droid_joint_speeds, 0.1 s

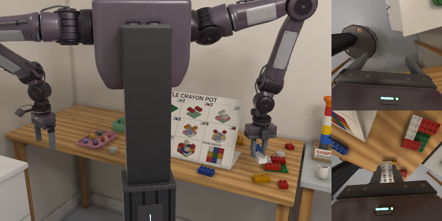R joints 42 115 -123 123 -12 -13 -101, 56 -451 106, 0 0 -100, 0 -100 0, 30. L joints 82 96 -125 127 -53 -23 -123, 232 367 134, 0 0 -100, 82 57 0, 110. Torso joints 867. Base. Camera -1033 104 663, 94 -16 -31, -17 -99 1

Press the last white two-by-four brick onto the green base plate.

[0.17, -0.09, 0.22, -0.66, -0.34, 0.57, 0.36, 0.82, 0.01, 0.02, 0.02, 0.02, -0.03, 0.00, 0.00, 0.00, -0.007, 0.000, 0.000, 0.00]
